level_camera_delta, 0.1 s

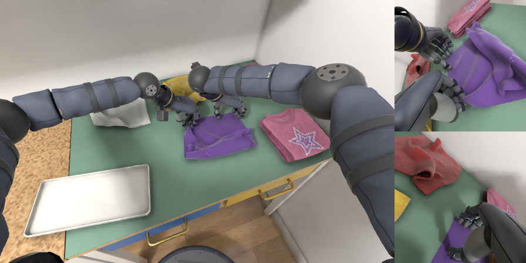R 110 521 494, 3 100 1, 94 -4 33, 50, tips 15 14 125, 21 79 125, 4 79 125, -13 79 122, -28 82 109. L -33 528 442, 1 100 1, -95 1 -32, 0, tips 16 -45 121, 21 -58 125, 4 -55 124, -13 -53 122, -28 -55 109. Base. Head 5 52. Camera 1342, 0 79 62, 100 0 0

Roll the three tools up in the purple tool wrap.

R500500500500500500501t500500500i500500500m500499500r500500500l500500500 L500501500t502490496i499510497m500502499r500500500l500500500
